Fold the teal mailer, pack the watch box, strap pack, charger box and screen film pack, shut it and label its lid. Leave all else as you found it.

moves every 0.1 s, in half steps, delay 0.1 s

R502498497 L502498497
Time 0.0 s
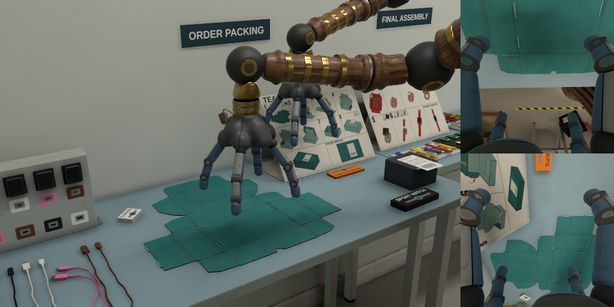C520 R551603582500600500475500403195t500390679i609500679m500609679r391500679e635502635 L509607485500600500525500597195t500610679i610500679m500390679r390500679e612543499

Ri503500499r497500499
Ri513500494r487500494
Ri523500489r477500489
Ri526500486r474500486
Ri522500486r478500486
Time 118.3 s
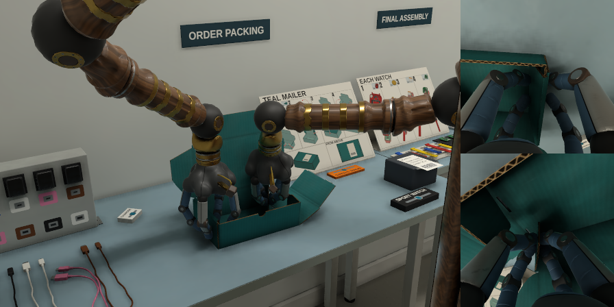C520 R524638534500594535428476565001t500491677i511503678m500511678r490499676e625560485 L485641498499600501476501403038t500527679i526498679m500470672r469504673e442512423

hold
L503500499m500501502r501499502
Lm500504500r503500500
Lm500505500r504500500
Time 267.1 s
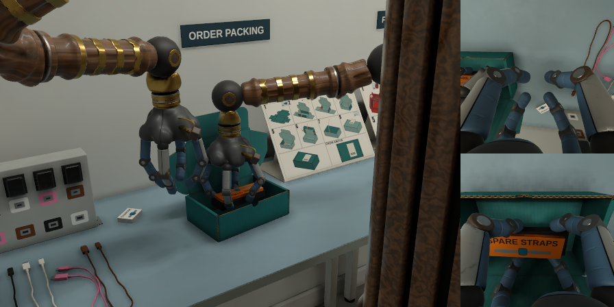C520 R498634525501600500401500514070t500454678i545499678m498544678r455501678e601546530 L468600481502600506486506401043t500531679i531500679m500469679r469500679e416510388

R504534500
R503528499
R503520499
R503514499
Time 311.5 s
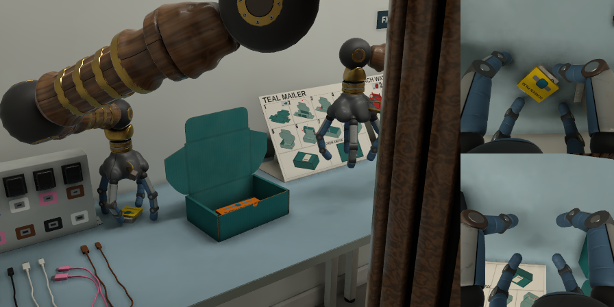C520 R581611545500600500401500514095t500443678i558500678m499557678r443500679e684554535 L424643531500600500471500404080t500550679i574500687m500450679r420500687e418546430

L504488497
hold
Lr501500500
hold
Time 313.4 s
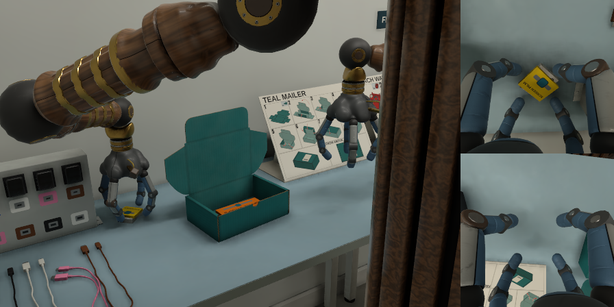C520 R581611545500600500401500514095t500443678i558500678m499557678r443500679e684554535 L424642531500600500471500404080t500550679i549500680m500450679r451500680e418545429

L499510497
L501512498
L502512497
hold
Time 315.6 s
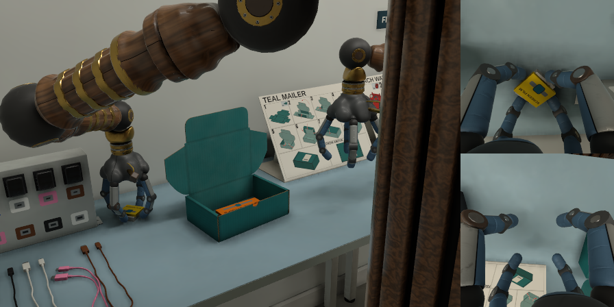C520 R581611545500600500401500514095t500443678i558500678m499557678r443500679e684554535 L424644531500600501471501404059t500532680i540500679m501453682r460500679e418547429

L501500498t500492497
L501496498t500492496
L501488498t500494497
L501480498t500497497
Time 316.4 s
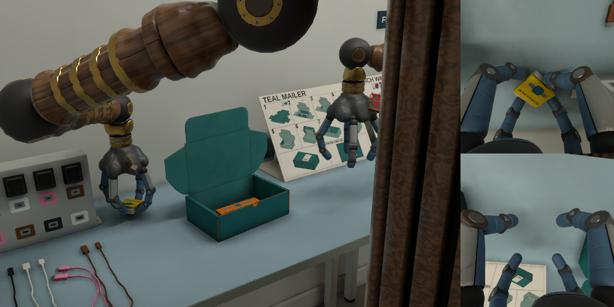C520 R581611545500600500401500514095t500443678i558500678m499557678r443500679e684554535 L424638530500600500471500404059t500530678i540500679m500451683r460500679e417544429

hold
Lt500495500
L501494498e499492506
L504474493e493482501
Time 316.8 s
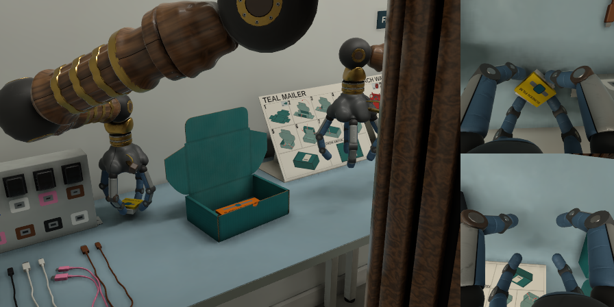C520 R581611545500600500401500514095t500443678i558500678m499557678r443500679e684554535 L424638531500600500471500404059t500531680i540500679m500452682r460500679e417543429

L504452489t500494498
L506436485t500495497
L511426483t500498498m500502500
L515416481t500501498e483460489
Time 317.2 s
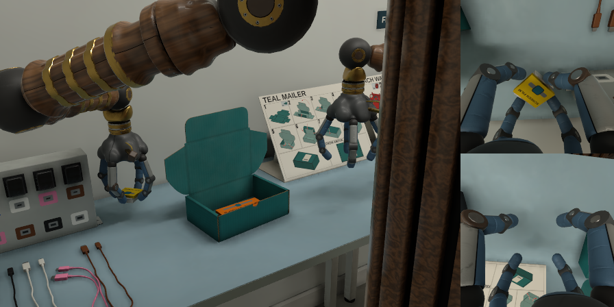C520 R581611545500600500401500514095t500443678i558500678m499557678r443500679e684554535 L425627528500600500471500404058t500528679i540500679m500450683r460500679e414539426

L519410478t500502499e483456489
L526410478e485456490
L529410477
L533412477t500497501
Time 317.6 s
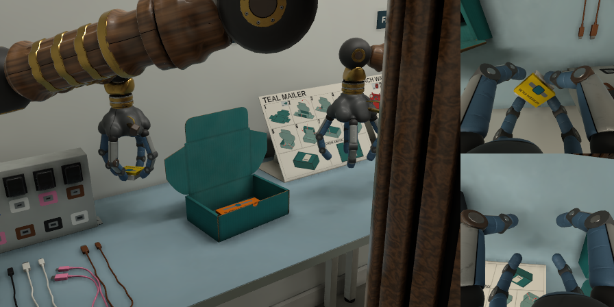C520 R581611545500600500401500514095t500443678i558500678m499557678r443500679e684555535 L431606523499600500471500404060t500531678i540500679m500451683r460500679e410528421

L539414476498498499500
L543416476498496499500t500496500e492460498
L548420476498496499500t500497500e493458501
L554424477498494499500t500497499
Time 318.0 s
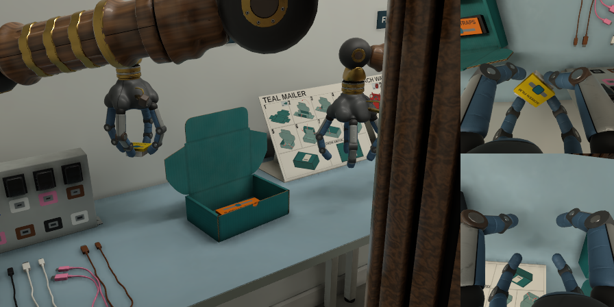C520 R581611545500600500401500514095t500443678i558500678m499557678r443500679e684555536 L438590519499600500473500404059t500529679i540500679m500451683r460500679e408522419

L561428477499494497500t500499499m500502500
L567432478499494497500
L572442478498494499500e501472519
L580452480498494499500e507474533
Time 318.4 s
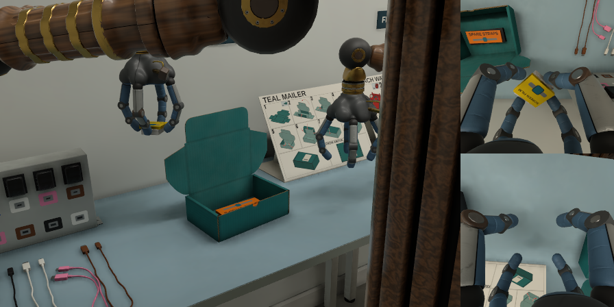C520 R581611545500600500401500514095t500443678i558500678m499557678r443500679e684555536 L452575514500600500477500403060t500529679i540500679m500450683r460500679e408515420

L588464482498492499500e508482539
L594484488498494499500
L593502492499494497500
L591522498501494498500
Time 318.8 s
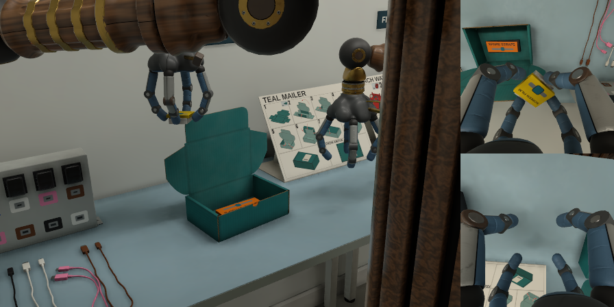C520 R581611545500600500401500514095t500443678i558500678m499557678r443500679e684555536 L471569512499600500482500402060t500529679i540500679m500450683r460500679e409511427

L583540503501496498500
L576554508498496499500e525528557
L567564512e527534554
L556572515e526542544
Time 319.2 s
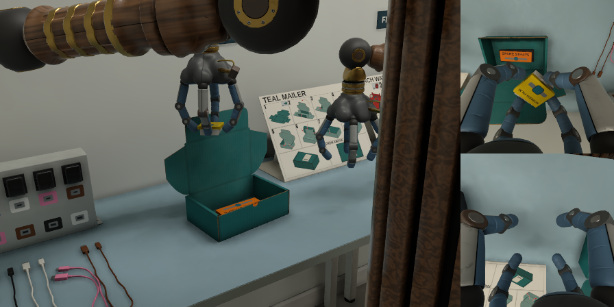C520 R581611545500600500401500514095t500443678i558500678m499557678r443500679e684555536 L488579513499600499486499401060t500529679i540500679m500450683r460500679e414516439

L548578517t500501500e527550538
L540580518503500499500e525550530
L535584519t500502500m500502500e525550525
L527584522e526548523
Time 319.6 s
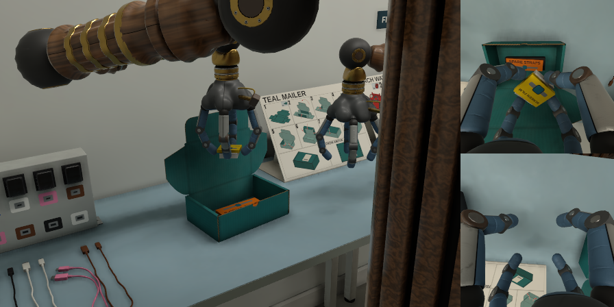C520 R582611545500600500401500514095t500443678i558500678m499557678r443500679e684554536 L499599518500600499486499401061t500531679i540500679m500451683r460500679e421528450

L521582523t500499499e525546521
L516578520e524540518
L512570520
L506560517t500499500
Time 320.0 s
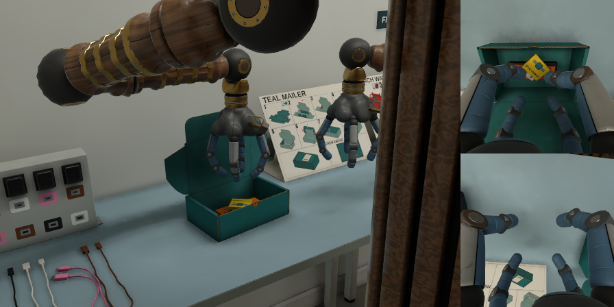C520 R582611545500600500401500514095t500443678i558500678m499557678r443500679e684554535 L503616524500600499486499401059t500530678i540500679m500452683r460500679e427537455

L501548514
L501524507
hold
L499498497
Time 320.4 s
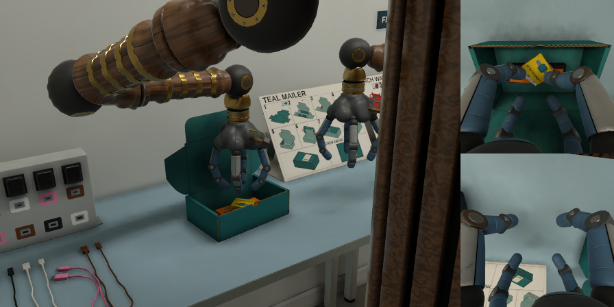C520 R582611545500600500401500514095t500443678i558500678m499557678r443500679e684554535 L504623526500600500486500401058t500530678i540500679m500452683r460500679e429540455

hold
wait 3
L498498495
hold
hold
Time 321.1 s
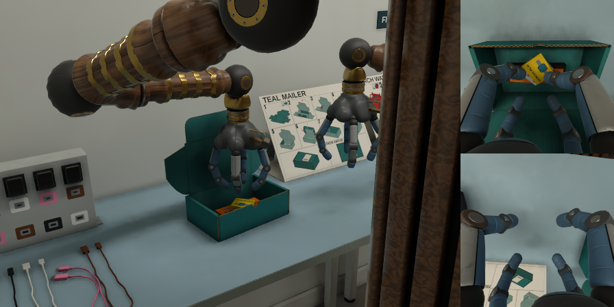C520 R582611545500600500401500514095t500443678i558500678m499557678r443500679e684554535 L504623526500600500486500401058t500530678i540500679m500452683r460500679e428541455

hold
L505486491
L508472482
L504464472
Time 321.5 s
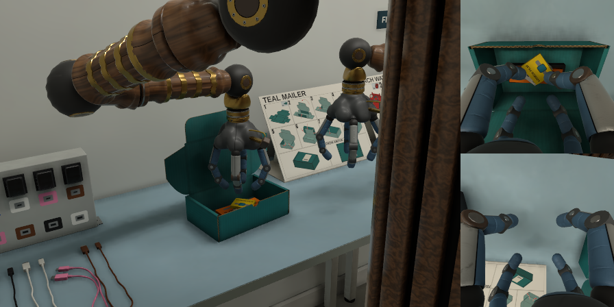C520 R582611545500600500401500514095t500443678i558500678m499557678r443500679e684554535 L504622525500600500486500401058t500530678i540500679m500452683r460500679e428540455

L497464464e483480486
L490466451
L486468442
L490480460
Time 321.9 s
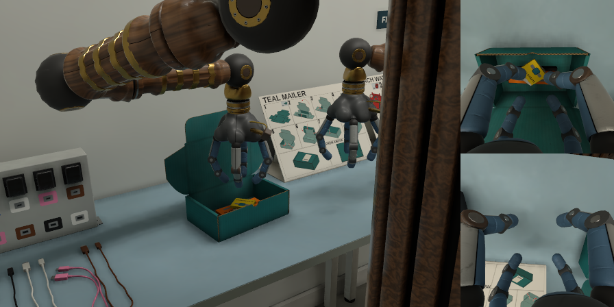C520 R582611545500600500401500514095t500443678i558500678m499557678r443500679e684555536 L503614516500600500486500401058t500530678i540500679m500452683r460500679e423536449

L497492485
hold
hold
hold
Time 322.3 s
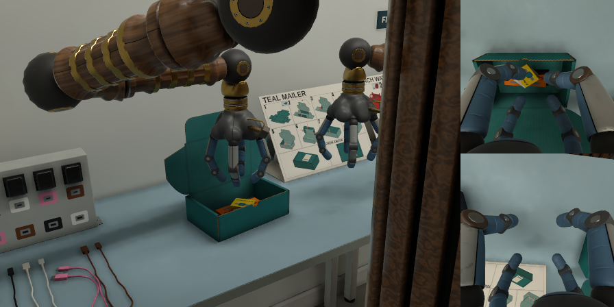C520 R582611545500600500401500514095t500443678i558500678m499557678r443500679e684554535 L503612513500600500486500401058t500530678i540500679m500452683r460500679e422536448

hold
Lt500504502i503500501m500497501r497500501
Lt500523507i520500505m500482503r480500505
Lt500547507i545500505m500460501r455500505
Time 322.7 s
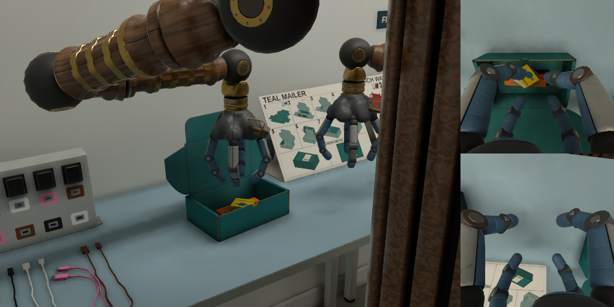C520 R582611545500600500401500514095t500443678i558500678m499557678r443500679e684554536 L503612513500600500486500401062t500532680i541500680m500451684r459500680e422536448

Lt500566501i559500500m500447496r440500500
Lt500556494i551500495m500455493r449500495
Lt500535493
Lt500515495r487500496
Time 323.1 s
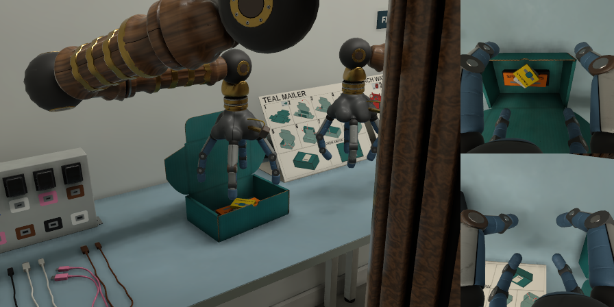C520 R582611545500600500401500514095t500443678i558500678m499557678r443500679e684554536 L503612513500600500486500401185t500601682i602500681m500397682r398500682e422536448

hold
hold
R497498498500496500500 L497498494500502500500t500499500
R480500498500482504500t500505500i495500500m501495500r506500500 L479500477505516498500t500486500i495500500m500506500r506500500
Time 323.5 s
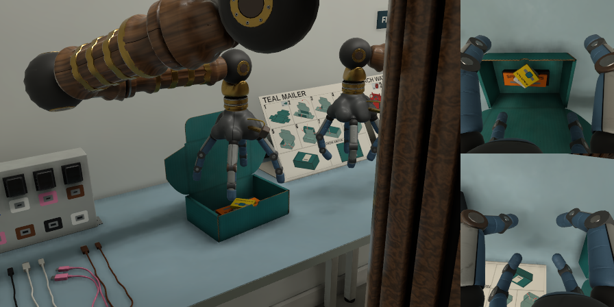C520 R582611545500600500401500514095t500443678i558500678m499557678r443500679e684554535 L503612513500600500486500401195t500611679i609500679m500391680r391500679e422536448

R462500499501468510500t500511500i489500500m501489500r511500500 L459500459511532497500i489500500m500511499r511500500
R452500496502460513500t500511500r511500500 L450498450514540496500i489500499r511500499e454478410
R449500497501460514500t500511500i489500500m500489500r511500500 L449500449513542498500t500495499i490500499m500510499r511500499e458474410
R453500499501460514500t500511500i489500500m500489500r511500500 L450500450513540498500t500495500i489500500m500511500r511500500e464478404
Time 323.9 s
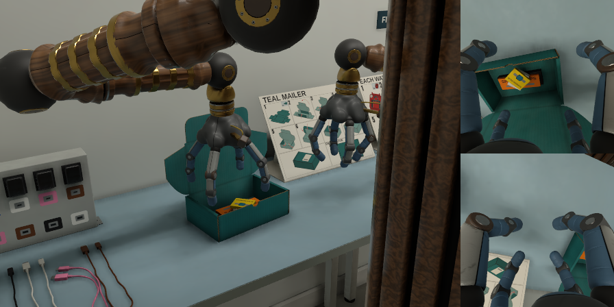C520 R572612545492600499401492486073t500455678i547500678m500547678r454500679e681553539 L493612504503600509459509409173t500596679i596500679m500403679r404500679e413532430

R454502500501460514500t500511500i489500500m500489500r511500500 L452500450513540498500i488500500m500512500r512500500e469474403
R454502500501460514500t500511500i489500500m500489500r512500500 L452500450511540497500t500494500i488500500m500512500r513500500
R454502500502460513500t500511500i489500500m500489500r512500500 L452500450511540497500t500493500i488500500m500512500r512500500
R452500501502460513500t500510500i489500500m500489500r512500500 L452500450513540498500t500493500i488500500m500512500r512500500
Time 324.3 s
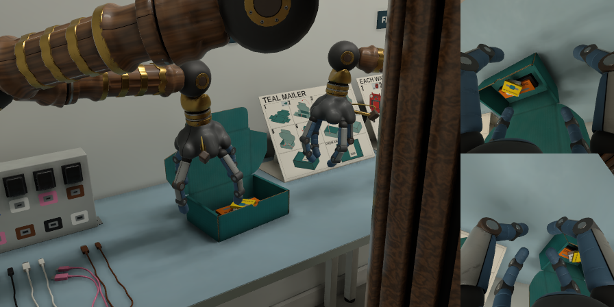C520 R562612546483599496410483460049t500467679i536500679m500536679r465500679e678553541 L484612495508599515437517424154t500590679i584500679m500416679r417500679e408527413

R456500501502462513500t500504500i491500500m500494500r505500500 L453500453511536497500t500492500i488500500m500512500r512500500
R473500499500476509500t500504500i495500500m500495500r505500500 L473498471505522498500t500492500i488500500m500512500r512500500
Ri498500499m500497499r503500499 L491498491t500491500i488500500m500512500r512500500
Rt500509496i489500494m500488494r513500494 L502500501500500500500t500491500i488500500m500512500r512500500
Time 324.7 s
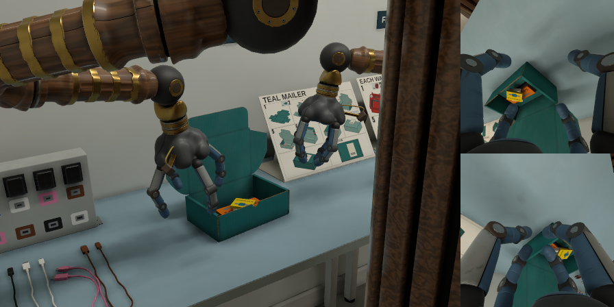C520 R554612545478597492422478441033t500474679i526500679m500527679r474500679e674552544 L476612487513597519422522441130t500580679i570500679m500430679r431500679e406522393

Rt500501499i498500499m500498499r502500499 Lt500491500i488500500m500512500r512500500
Rt500505497i491500496m500492496r509500496 Lt500489500i488500500m500512500r512500500
Rt500496502i505500503m500505503r494500503 Lt500488500i488500500m500512500r512500500
R501498498t500499501i501500501m500501501r500500501 L501498498t500488500i488500500m500512500r512500500
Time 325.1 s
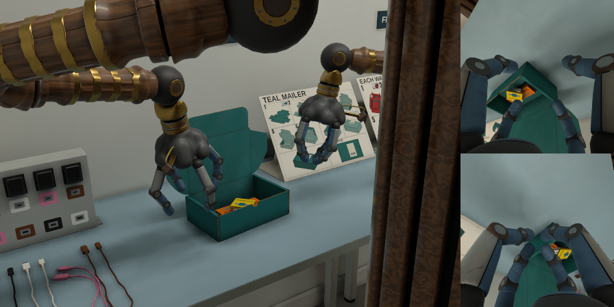C520 R555612546478597492422478441021t500479676i519500675m500520675r481500676e674553544 L476613488513597519422522441104t500567679i556500679m500444679r445500679e406522393

R501492498t500504499i495500498m500494498r506500497e498492503 L501492498t500488500i488500500m500512500r512500500e499490506
R501482498t500498502i503500502m500502502r497500502e498482503 L501480498t500488500i488500500m500512500r512500500e500478504
R501470498r495500502e497470501 L501468498t500487500i488500500m500512500r512500500e500470504
R501458498t500495502e497460501 L501458498t500487500i488500500m500512500r512500500e501462503
